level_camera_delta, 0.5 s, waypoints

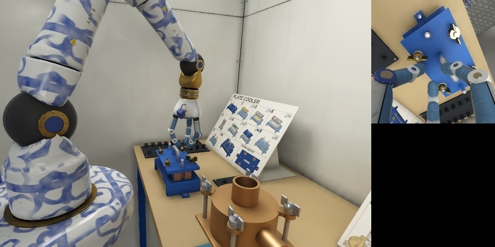R 3 238 670, -6 100 0, -72 -4 69, 26, tips 0 -21 146, 19 11 147, -18 11 147. Base. Camera 1232, 1 25 97, 100 -2 0

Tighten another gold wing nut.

R525510485509391506499t500500500i500500500m501500499 B500500499
